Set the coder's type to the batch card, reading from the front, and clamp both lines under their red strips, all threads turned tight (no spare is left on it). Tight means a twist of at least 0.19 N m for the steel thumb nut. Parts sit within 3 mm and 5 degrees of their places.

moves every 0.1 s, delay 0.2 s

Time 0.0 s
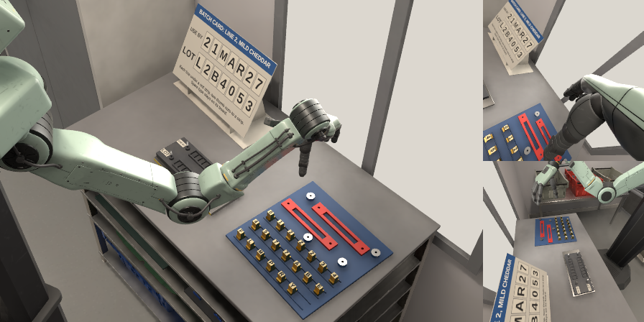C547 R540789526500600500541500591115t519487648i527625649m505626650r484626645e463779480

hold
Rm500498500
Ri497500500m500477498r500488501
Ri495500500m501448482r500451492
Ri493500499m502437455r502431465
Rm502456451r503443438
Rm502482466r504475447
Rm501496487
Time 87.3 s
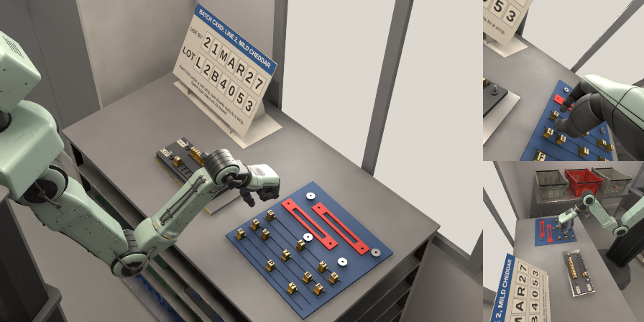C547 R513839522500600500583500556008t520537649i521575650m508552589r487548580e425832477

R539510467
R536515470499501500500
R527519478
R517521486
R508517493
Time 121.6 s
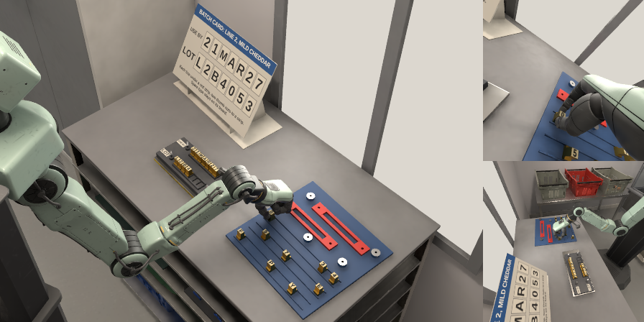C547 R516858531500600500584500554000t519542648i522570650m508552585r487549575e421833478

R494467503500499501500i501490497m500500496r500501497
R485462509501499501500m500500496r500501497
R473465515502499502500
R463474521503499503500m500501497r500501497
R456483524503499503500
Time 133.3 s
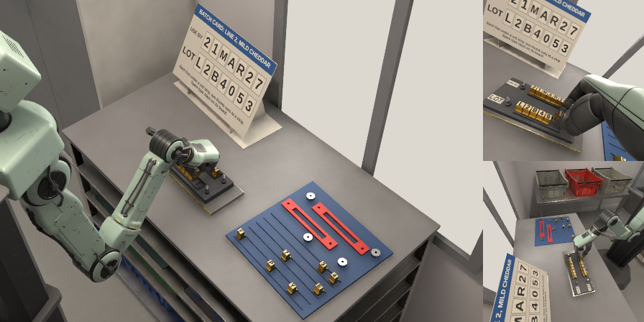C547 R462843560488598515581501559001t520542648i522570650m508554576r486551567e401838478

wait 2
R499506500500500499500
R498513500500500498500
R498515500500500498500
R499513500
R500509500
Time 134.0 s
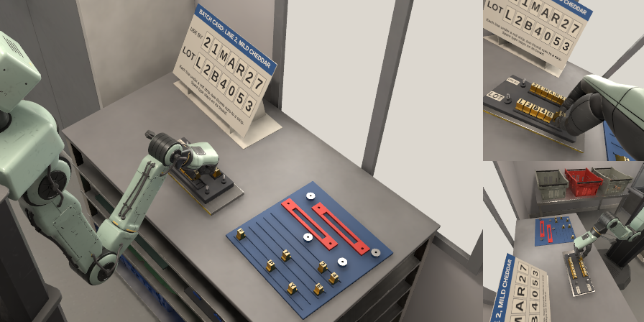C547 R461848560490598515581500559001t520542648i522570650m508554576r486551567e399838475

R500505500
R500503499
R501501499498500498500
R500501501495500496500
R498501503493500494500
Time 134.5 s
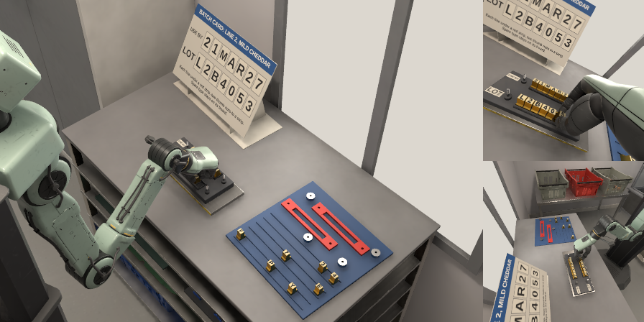C547 R461851560492599512581499559001t520542649i522570650m508554576r486551567e397839474

R496502504491500492500
R496502504492500493500
R497501503495500496500
hold
hold
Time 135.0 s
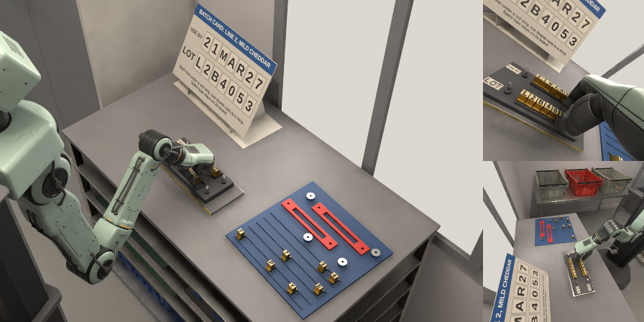C547 R460852561502600500581498559001t520542648i522570650m508554576r486551567e397838477

hold
hold
Rt501506499i501495499
R500499500t501500500i500499500
Rt500499500i500501500
hold
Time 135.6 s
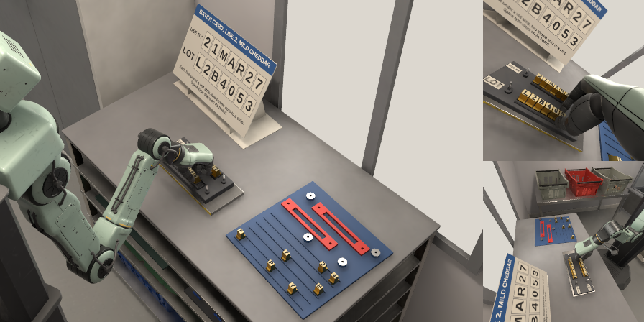C547 R460852561502600500581498559001t520542649i522571650m508554576r486551567e398838477

Rt500499500
Ri500501500
Rt500496499i499504499
hold
Rt500497500i499503500m500500502r500499502
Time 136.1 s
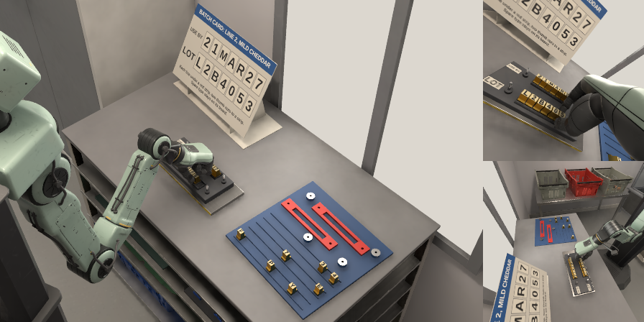C547 R460852561502600500581498559004t520539649i522572650m508554576r486551567e398838477

R500499500m500499506r500499506
R500493500m500499505r500497508
R501486499m500499508r500498507
R508479493m500500505r500500506
R517476486m500501505
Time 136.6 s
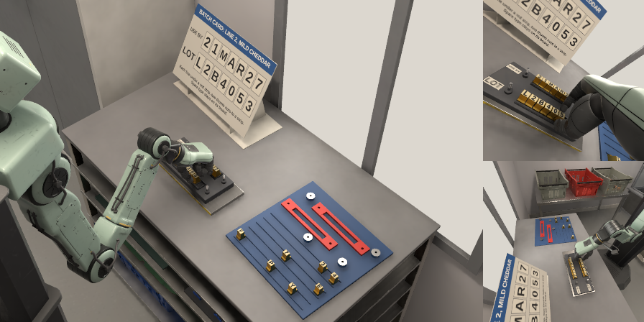C547 R460849561502600500581498559010t520536649i521576650m508552581r487548575e398838478

R528479477m500500503
R537485470500501500500m499500503r500500501
R541491466m499500502
R542495465m500500502
R542498465499501500500m500500501
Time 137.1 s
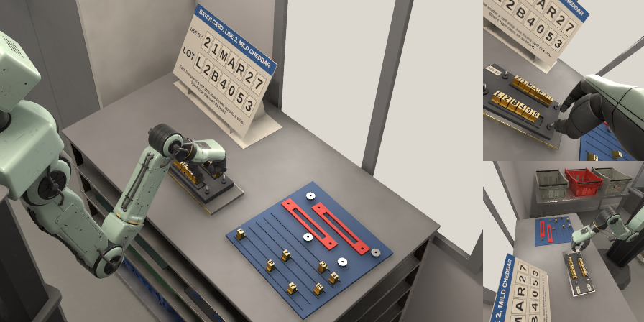C547 R474839550502600501581498558009t520536649i521576650m508552588r487549579e406837480

R542499465
R541500465500501500500
R542500465500501500500
R542500465
R542499465499501500500
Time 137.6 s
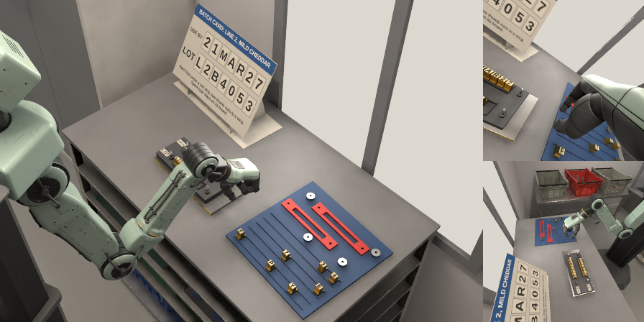C547 R497838530501600501582499557009t520536649i521576650m508552589r487549579e416835477

R541500465
R541500465500501499500
R542500465500502499500
R542501465
R541503466
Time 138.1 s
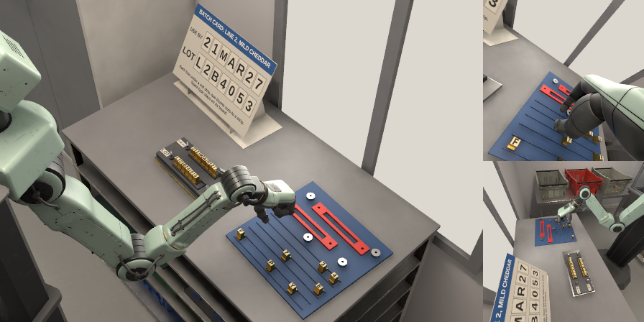C547 R520838510500600500583499556009t520536649i521576650m508552589r487549579e431830472

R541506466
R539511467500501500500
R535515471
R526519479
R516521487
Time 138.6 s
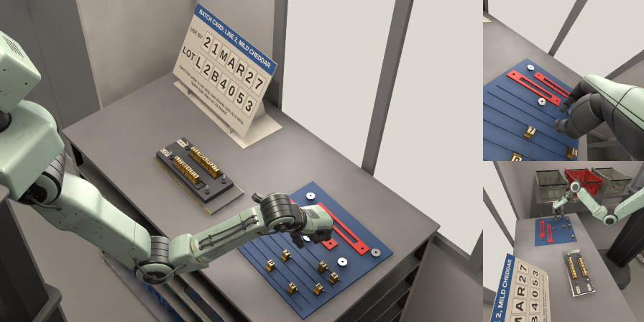C547 R543842491499600501583501555009t520536649i521576650m508552589r487549579e445823465

R508518493
R502512498
R499506501499501499500
R499502501
hold
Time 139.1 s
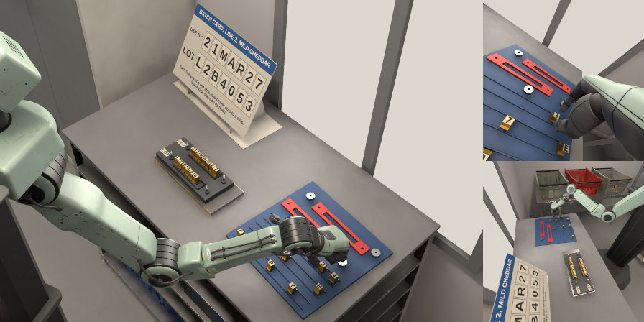C547 R549851485500600500584500555009t520536649i521576650m508552589r487549580e445822464

hold
hold
R502503502
R505507504
R504511504
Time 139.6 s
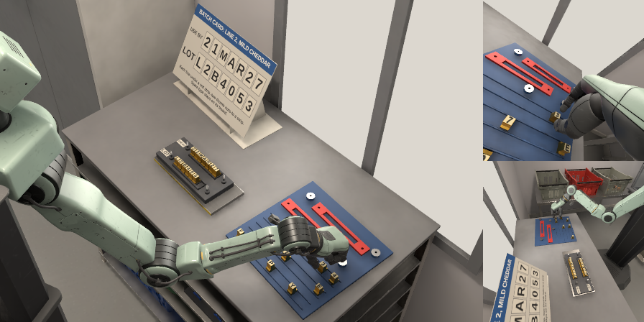C547 R549852486500600500584500554009t520536649i521576650m508552589r487549579e445822464

R503513502
R501512501
R500508500
hold
hold
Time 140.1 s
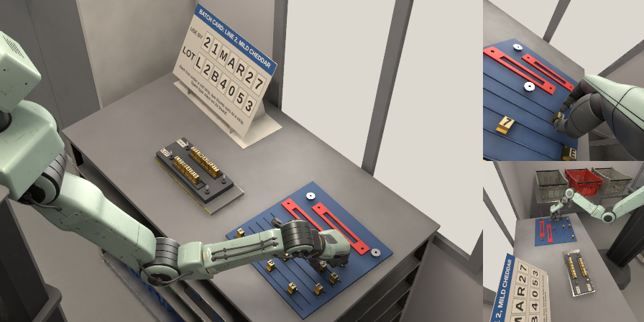C547 R551858487500600500584500554009t520536649i521576650m508552589r487549580e445823465

hold
R500500500t499503500i500497500
Rt500505500i501496500
Rt500505500i501495500
Rt500505500i500495500
Rt500499500i500496500
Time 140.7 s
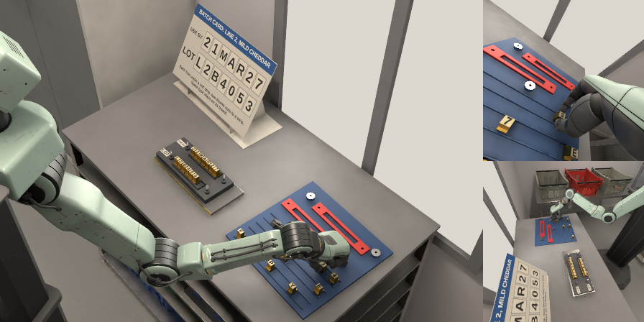C547 R551858487500600500584500554004t520539649i521573650m508552589r487549579e445823465

Rt500502499i500499499
Rt501507498i501495498m500500499r500500499
Rt501512497i501492497m500500496r500500496
R500496500t501512497i502490497
R500490500m500500496r500500496
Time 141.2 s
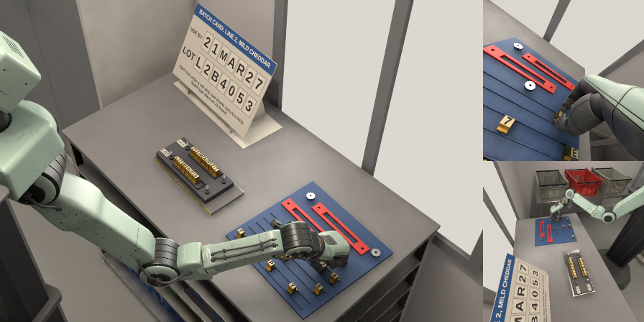C547 R551858487500600500584500554001t520541648i521570650m508552589r487549579e445823465

R498479501t501510497i502489497m500500496r500500497
R495467504m500500496r500500497
R488462510501499501500m500500496r500501497
R477464518
R468471526502499502500m500500496r500501497
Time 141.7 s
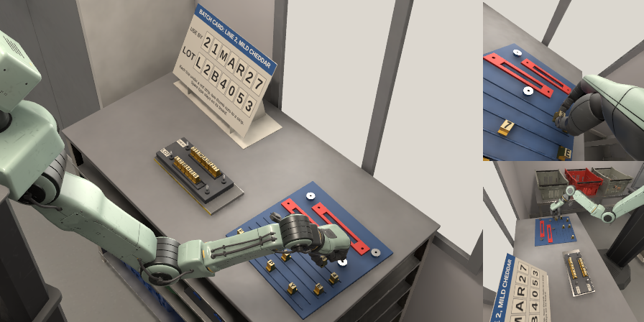C547 R549847488500600500584500554000t520542648i522570650m508553582r487549573e446822465

R462481531
R460489533502499502500m500501497r500501497
R458495534502499503500
R458498534502499503500
R458500534503499503500
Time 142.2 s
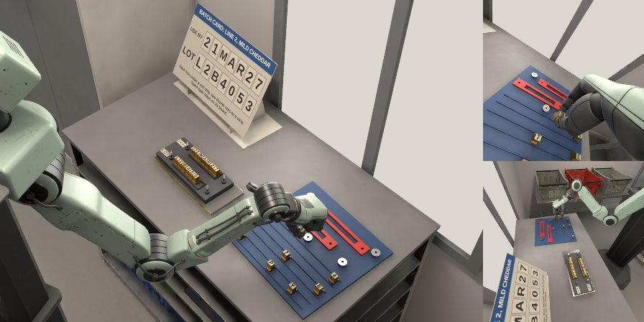C547 R528835505498600503583500556001t520542648i522570650m508554577r487551568e437827471

R458500534503499503500
R458501533502499503500
R458501533502499503500
R458500534502499503500
R458500534503500502500
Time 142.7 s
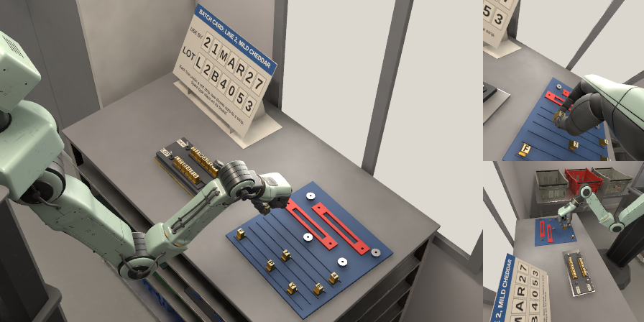C547 R507835522495600507582500557001t520542648i522570650m508554577r487551568e424832476

R459501533503500502500
R459502533502499503500
R459502533502499503500
R460504532503499502500
R462507530503499502500
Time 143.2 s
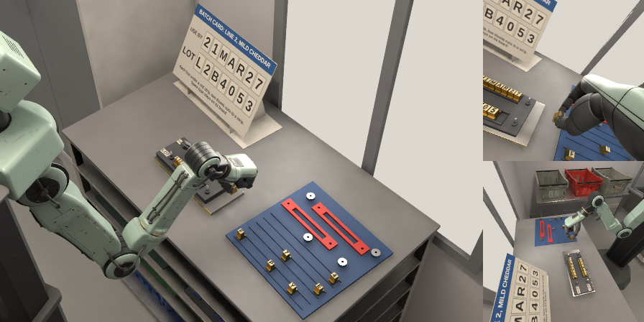C547 R484836541491599511582501557001t520542648i522570650m508554577r487551568e412836479

R467509526502499502500
R475512520
R484512513501499501500
R492511506
R497507502501500501500
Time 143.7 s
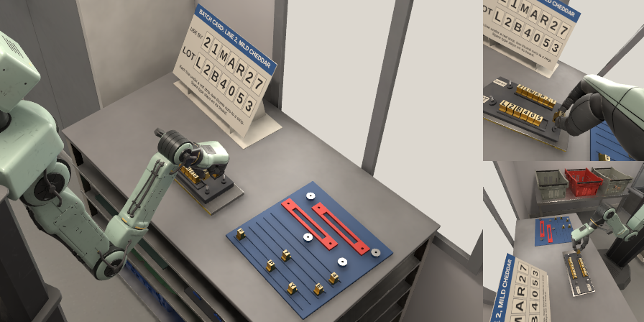C547 R466841556488598514581502558001t520542648i522570650m508554577r487551568e403837478

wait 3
R500500500
hold
hold
R498506499501501498500
R495513498503502496500
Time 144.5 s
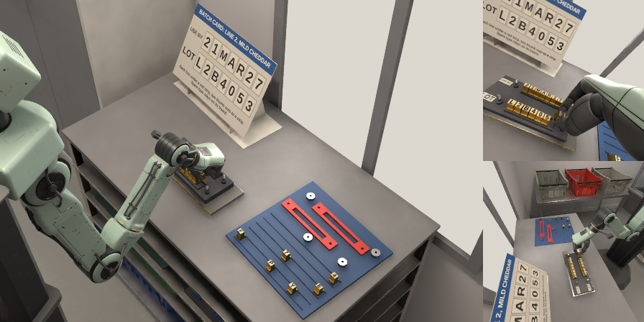C547 R466843557488598514581502558001t520542648i522570650m508554577r487551568e402838477

R495514499
R498513500
R500510501
R501506501
R501502499499500499500
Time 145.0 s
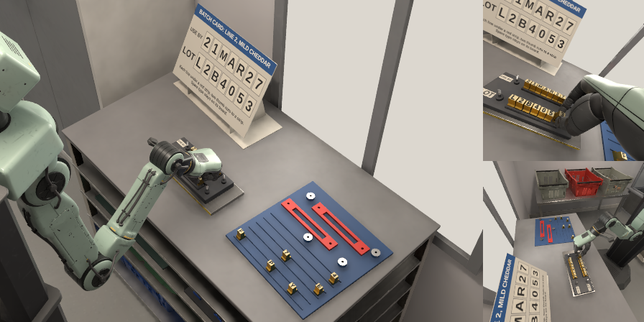C547 R464850556491598517582498557001t520542648i522570650m508554577r487551568e396839472

R500500498498500498500
R499500501496500496500
R498501503493500493500
R497502504491500492500
R496503504492500493500
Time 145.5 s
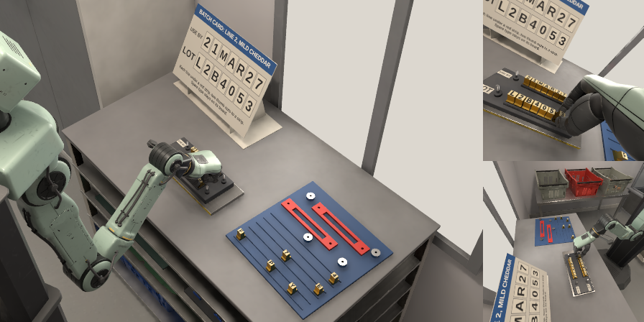C547 R464851557496599512582496557001t520542648i522570650m508554577r487551568e396839472

R497502503495500496500
hold
Rt502510497m500500499r500501499
hold
hold
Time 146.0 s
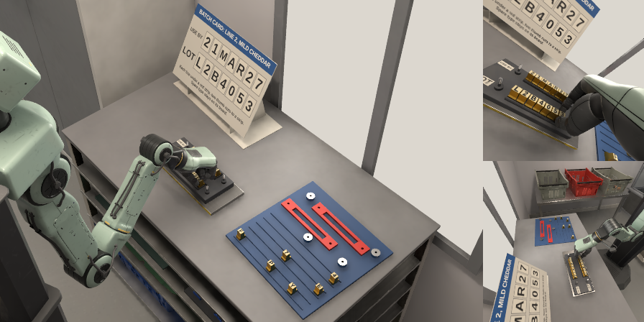C547 R463852558504600502582495557001t520542648i522570650m508554576r487551568e396839474

Rt501505498i500495498
R500499500t499500500i500499500m500500501r500499501
Rt500499500i500501500
hold
Ri500501500
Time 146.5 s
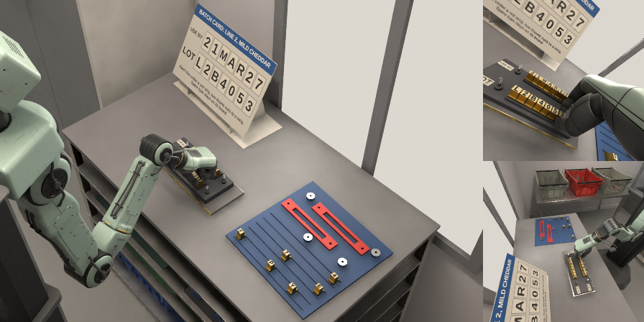C547 R463851558504600503582495557003t520540649i522571650m508554576r487551568e396839474

Rt500499500i500501500
Rt500496500i500504500
Rt500496500
Rt500498500i499503500m500500502r500499503
R500499500m500501505r500499506
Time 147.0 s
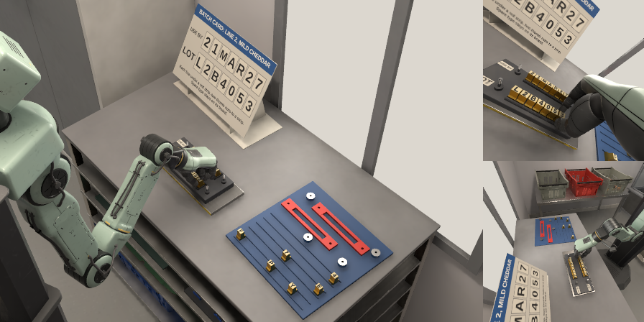C547 R463851558504600503582495557008t520537649i522575650m508554577r487551568e396839474

R500495500m500499508r500499506
R500490500m500499504r500499507
R503485498m500498505r500499506
R505482497m500499505
R506486497m500499504
